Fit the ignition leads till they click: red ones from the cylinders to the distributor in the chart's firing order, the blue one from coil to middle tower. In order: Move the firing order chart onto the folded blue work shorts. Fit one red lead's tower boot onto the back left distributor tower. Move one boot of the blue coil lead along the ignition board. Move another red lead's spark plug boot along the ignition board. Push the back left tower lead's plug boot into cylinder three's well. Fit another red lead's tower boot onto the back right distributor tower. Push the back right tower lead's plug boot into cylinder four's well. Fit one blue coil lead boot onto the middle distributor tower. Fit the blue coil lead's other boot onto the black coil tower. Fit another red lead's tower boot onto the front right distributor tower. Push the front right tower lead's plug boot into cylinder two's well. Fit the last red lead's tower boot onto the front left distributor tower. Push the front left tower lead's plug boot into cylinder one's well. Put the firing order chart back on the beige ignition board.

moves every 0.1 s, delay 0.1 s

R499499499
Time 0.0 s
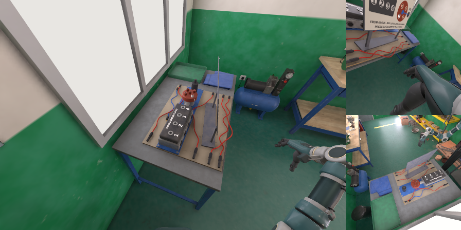C548 R629652320499600500499500600096t515488623i521606624m504606625r487607622l472604602e578632243

hold
Ri501500500r500489501l500498501
Ri502500500m501500500r500458494l502476507
Ri502500500m502500500r502437467l506446496
Rm502500500r503451448l507440468
Rl505463455
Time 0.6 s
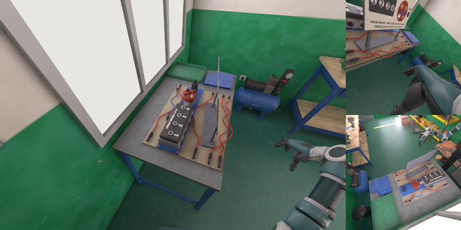C548 R629652320499600500499500600096t515488623i523605624m505606625r488561613l474575609e578632243

Rl501490466
Rl500500486
Rr500500495l500501494
B500499501
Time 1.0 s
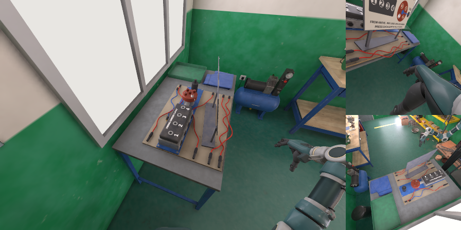C548 R629652320499600500499500600096t515488623i523606624m506606625r490540570l478538563e578632243

B499496503
B498492507
B497488511
B497484514
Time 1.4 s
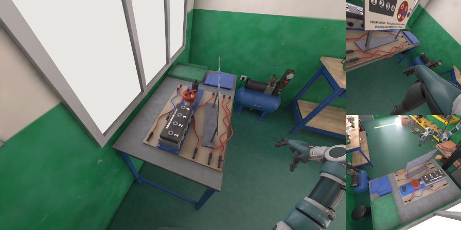C548 R629652320499600500499500600096t515488623i523606624m506606625r490540566l479539560e578632243

B496480518
B495476521
B494473524
B494470527
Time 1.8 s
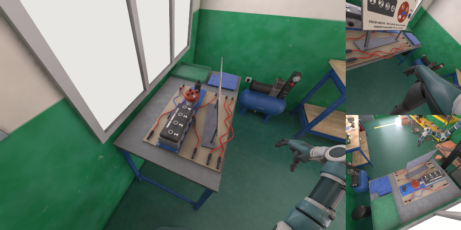C548 R629652320499600500499500600096t515488623i523606624m506606625r490540566l479539560e578632243

B494467530
B493463533
B492460535
B492458538
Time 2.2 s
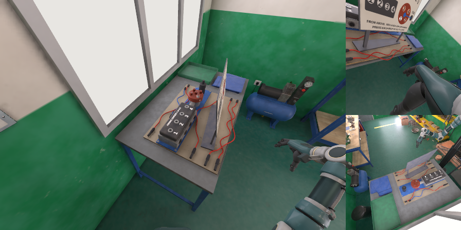C548 R629652320499600500499500600096t515488623i523606624m506606625r490540566l479539560e580632243

B492456540
B492453541
B491451543
B491450544
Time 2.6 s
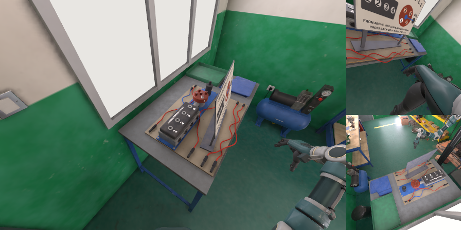C548 R629652320499600500499500600096t515488623i523606624m506606625r490540566l479539560e578632243

B491449546
B491448546
B491448547
B491448547
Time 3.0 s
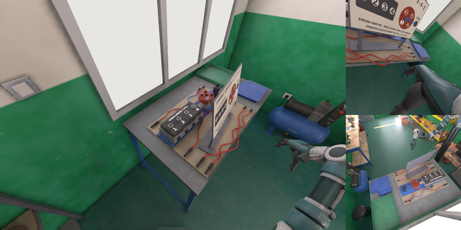C548 R629652320499600500499500600096t515488623i523606624m506606625r490540566l479539560e578632243

B491447547
B490447547
B490448546
B491449545
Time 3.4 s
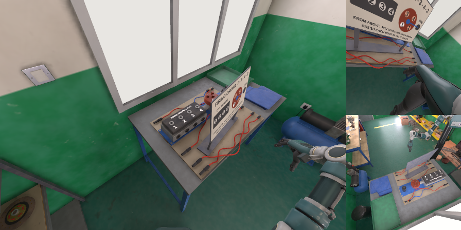C548 R629652320499600500499500600096t515488623i523606624m506606625r490540566l479539560e578632243

B491450544
B491452543
B491454541
B492456539
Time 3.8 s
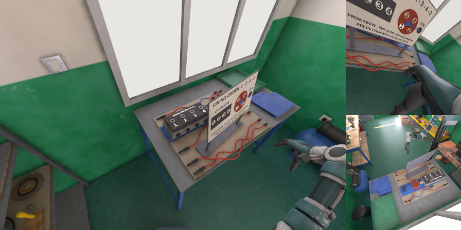C548 R629652320499600500499500600096t515488623i523606624m506606625r490540566l479539560e577632243

B493459537
B493461535
B493464533
B493467530
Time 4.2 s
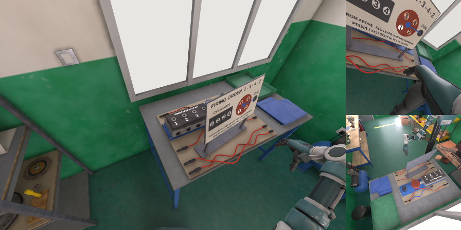C548 R629652320499600500499500600096t515488623i523606624m506606625r490540566l479539560e579632243

B494470527
B495473523
B495477520
B496481517
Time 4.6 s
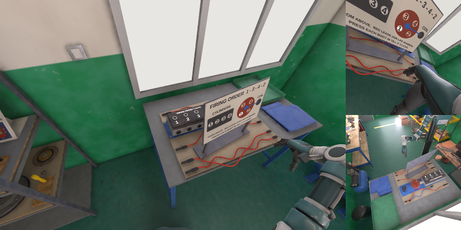C548 R629652320499600500499500600096t515488623i523606624m506606625r490540566l479539560e577632243

B497485514
B498489510
B498493507
hold
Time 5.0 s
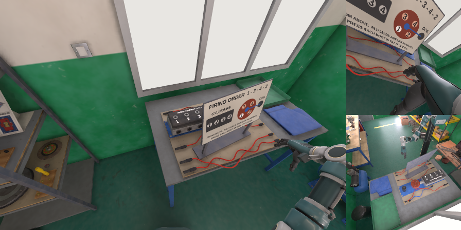C548 R629652320499600500499500600096t515488623i523606624m506606625r490540566l479539560e577632243

B500498501
B502495499
B503491500
B504486500
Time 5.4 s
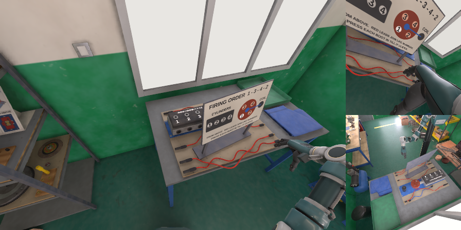C548 R629652320499600500499500600096t515488623i523606624m506606625r490540566l479539560e578632243

B505482500
B507478500
B508475500
B509471500
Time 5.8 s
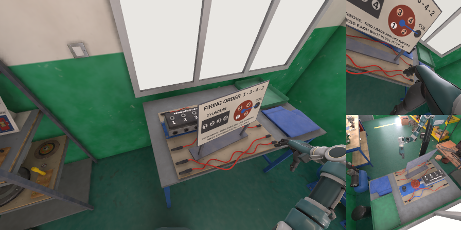C548 R629652320499600500499500600096t515488623i523606624m506606625r490540566l479539560e578632243

B510468500
B511465501
B512462500
B513459500
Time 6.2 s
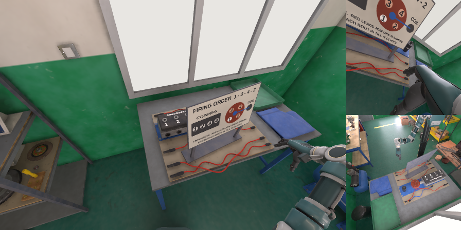C548 R629652320499600500499500600096t515488623i523606624m506606625r490540566l479539560e578632243

B514456500
B514454501
B515452500
B515451500
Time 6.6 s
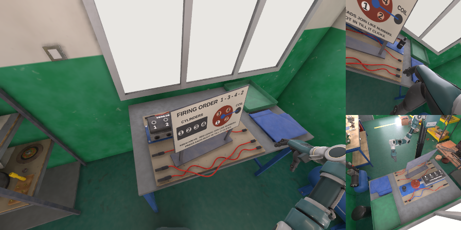C548 R629652320499600500499500600096t515488623i523606624m506606625r490540566l479539560e578632243

B516450500
B516449500
B517448500
B517448500
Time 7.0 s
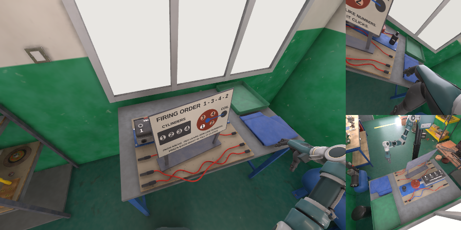C548 R629652320499600500499500600096t515488623i523606624m506606625r490540566l479539560e578632243

B516448501
B516448501
B516449500
B516450500
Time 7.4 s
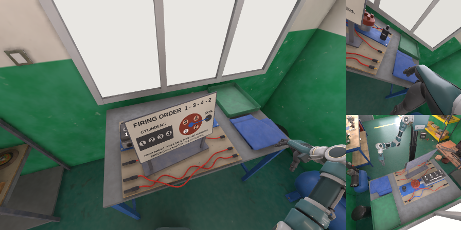C548 R629652320499600500499500600096t515488623i523606624m506606625r490540566l479539560e578632243

B515451500
B515453500
B514455500
B513458500
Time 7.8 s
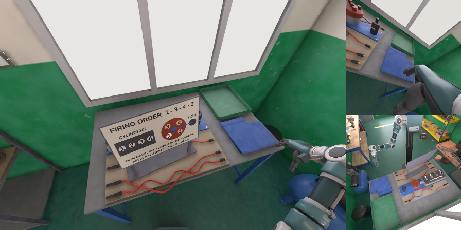C548 R629652320499600500499500600096t515488623i523606624m506606625r490540566l479539560e577632243

B512460500
B512463500
B511466500
B510470500
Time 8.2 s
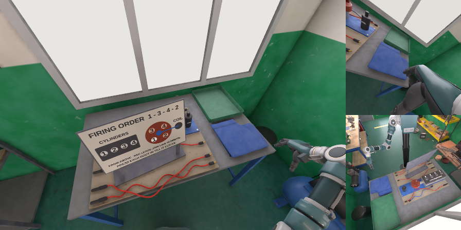C548 R629652320499600500499500600096t515488623i523606624m506606625r490540566l479539560e577632243

B508473500
B507477501
B506481501
B505485500
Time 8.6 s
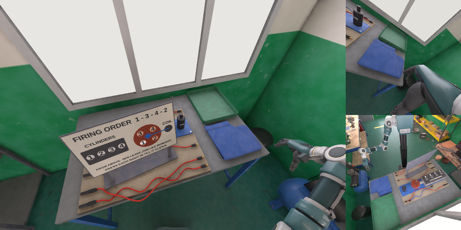C548 R629652320499600500499500600096t515488623i523606624m506606625r490540566l479539560e577632243

B504488500
B502492500
hold
hold
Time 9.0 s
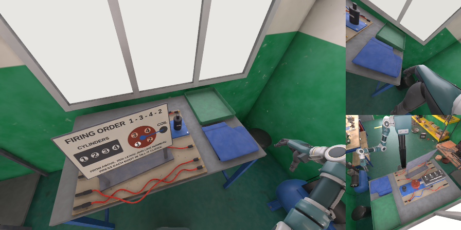C548 R629652320499600500499500600096t515488623i523606624m506606625r490540566l479539560e577632243

hold
hold
hold
hold
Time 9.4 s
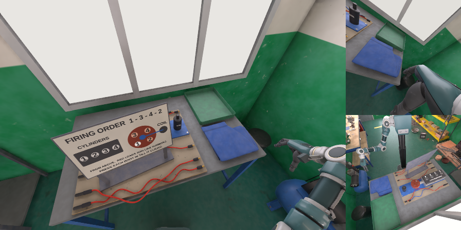C548 R629652320499600500499500600096t515488623i523606624m506606625r490540566l479539560e578632243

hold
hold
hold
R497499501
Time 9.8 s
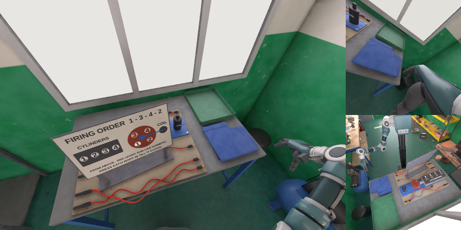C548 R629652320499600500499500600096t515488623i523606624m506606625r490540566l479539560e578632243

R494497506501500500500
R488494513502500501500
R482491520502500502500e500498510
R475488528503499503500e500497512
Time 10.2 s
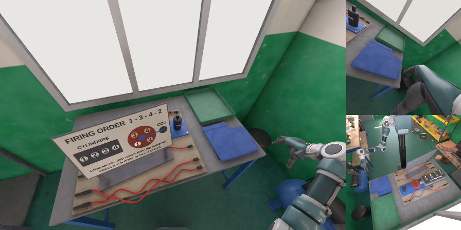C548 R626650324498600501499499600096t515488623i523606624m506606625r490540566l479539560e577632245

R468485535504499503500e499497516
R461480540505499504500e497497520
R454476544506499505500e496497523
R446471547506498505500e495495525
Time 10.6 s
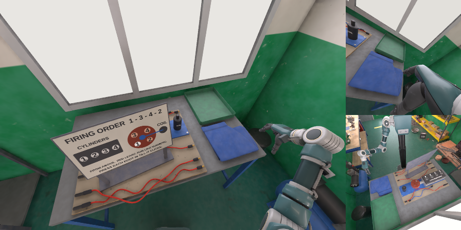C548 R612644340493600506498493600096t515488623i523606624m506606625r490540566l479539560e576631251

R438466549507497506500e494493528
R431461548508497506500e493492529
R424457545508497507500e492491531
R418452541508496508500e491488532
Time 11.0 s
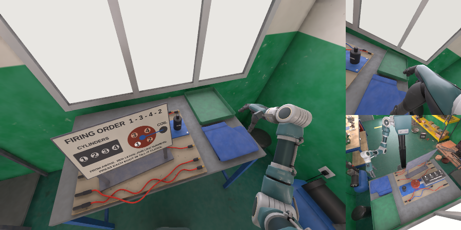C548 R585629361485598515495484599096t515488623i523606624m506606625r490540566l479539560e573628262

R412449536509495508500e490486533
R407447528509494508500e490484533
R404447520508493509500e490483532
R403448511507493509500e490480532
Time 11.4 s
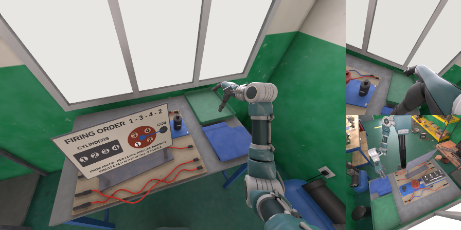C548 R548608375473593524490472596096t515488623i523606624m506606625r490540566l479539560e570623275

R403452502506492508500e490479531
R405456493506492508500e491477529
R408461485505491507500e491476527
R413467478504491506500e491475525
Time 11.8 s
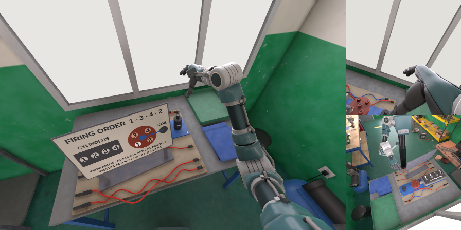C548 R508589376460587528484463591096t515488623i523606624m506606625r490540566l479539560e566614289

R418475472503491505500e492475524
R425482468502491505500e492475522
R433488466500492504500e493475519
R441493465500492503500e493475517
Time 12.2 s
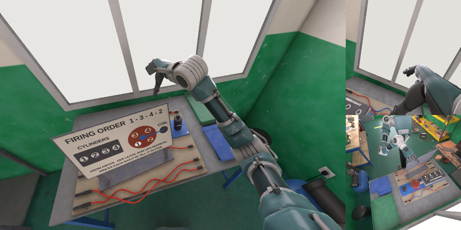C548 R475579365451584525475459588096t515488623i523606624m506606625r490540566l479539560e562603299

R448499465499493502500e494476515
R455503466499493501500e495478513
R463506469498494501500e495479511
R470509472498495500500e497480510
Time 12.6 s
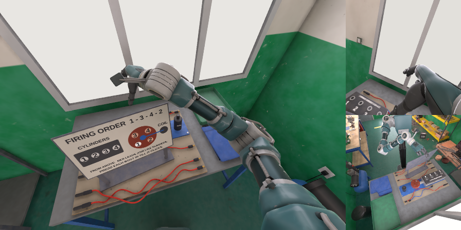C548 R455579351448583520467459585096t515488623i523606624m506606625r490540566l479539560e559593306

R476509475498496500500e497483508
R481509479499497499500e497486506
R486508483499498499500e498488505
R490507487499498499500e499490504
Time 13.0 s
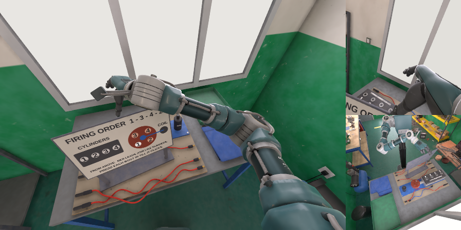C548 R446583341447584515463461585096t515488623i523606624m506606625r490540566l479539560e557586309

R493505491e499495502
R496502495e499497501
hold
hold
